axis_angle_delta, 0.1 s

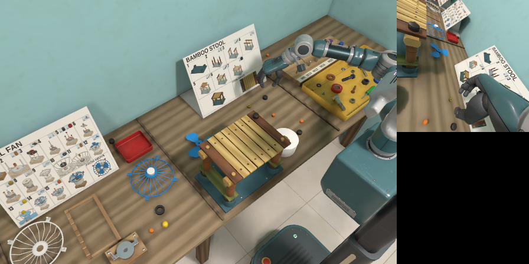R 583 -184 188, 0 0 -100, 64 77 0, 33, tips 15 23 125, 24 71 125, 6 71 126, -10 41 66, -21 39 60. Base. Camera -31 688 1181, 48 -38 -80, -62 -79 0

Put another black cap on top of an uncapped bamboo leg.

position: 2.5 -3.6 -3.3; rotation: -0.09 -0.13 -0.99 2.5; gripper: 3.3; thumb: 0.0 0.0 0.0; index: 0.0 0.0 0.0; middle: 0.0 0.0 0.0; ring: 0.0 0.0 -0.1; little: 0.0 0.0 0.0
base: 0.0 0.0 0.0
